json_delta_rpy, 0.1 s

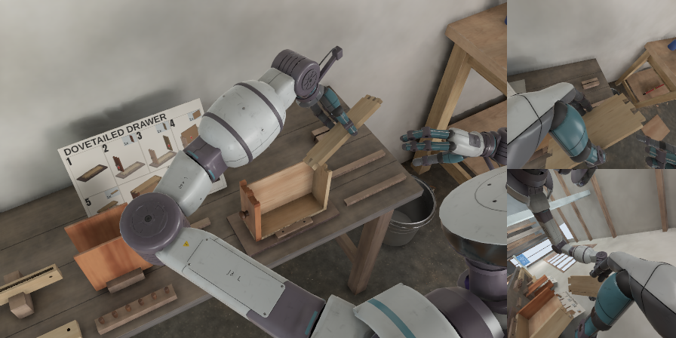R 508 -231 275, 53 73 -42, 0 50 87, 110, tips 21 -8 153, 30 123 155, 6 123 155. L 630 -79 346, -55 -45 -71, -82 15 55, 84, tips 21 -6 154, 30 -110 155, 6 -110 154. Base. Camera -43 493 1266, 56 -26 -79, -46 -89 -3

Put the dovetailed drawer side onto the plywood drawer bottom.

{"right": {"position": {"x": -0.9, "y": 0.1, "z": -2.3}, "rotation": {"roll": -0.8, "pitch": 3.6, "yaw": 1.1}}, "left": {"position": {"x": 2.8, "y": 14.3, "z": -3.6}, "rotation": {"roll": 2.6, "pitch": -3.0, "yaw": 0.0}, "grip": 0.58}}
